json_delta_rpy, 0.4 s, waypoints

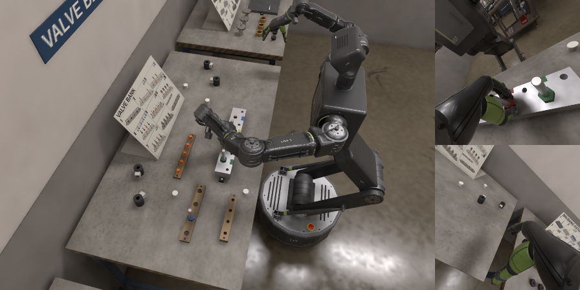R 334 -472 218, -1 0 -100, 100 0 -1, 96, tips 15 -12 123, 23 106 124, 6 106 125, -10 40 66, -21 39 60. L 450 165 65, 0 -1 -100, 96 27 0, 18, tips 21 -31 124, 24 -62 126, 6 -65 126, -10 -43 56, -22 -42 51. Base. Camera 282 1034 1212, 15 -59 -80, -97 -24 -1

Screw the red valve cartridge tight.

{"right": {"position": {"x": 0.7, "y": -0.1, "z": -0.3}, "rotation": {"roll": 0.0, "pitch": 0.1, "yaw": 0.0}, "thumb": {"thumb_x": -0.1, "thumb_y": 0.3, "thumb_z": 0.1}, "index": {"index_x": -0.6, "index_y": 0.1, "index_z": 0.0}, "middle": {"middle_x": -0.7, "middle_y": 0.0, "middle_z": 0.0}, "ring": {"ring_x": 0.0, "ring_y": 0.2, "ring_z": -0.1}, "little": {"little_x": 0.2, "little_y": 0.0, "little_z": 0.1}}, "left": {"position": {"x": 0.9, "y": -1.3, "z": -1.9}, "rotation": {"roll": 0.2, "pitch": 0.1, "yaw": -0.2}, "grip": 0.46, "thumb": {"thumb_x": -4.3, "thumb_y": 17.4, "thumb_z": 0.0}, "index": {"index_x": -0.5, "index_y": -17.9, "index_z": -0.2}, "middle": {"middle_x": -0.1, "middle_y": -16.7, "middle_z": -0.1}, "ring": {"ring_x": 0.0, "ring_y": 1.0, "ring_z": 2.0}, "little": {"little_x": 0.0, "little_y": 0.0, "little_z": 3.0}}, "base": {"forward": -0.1, "left": 0.0, "turn_left": 0.0}}
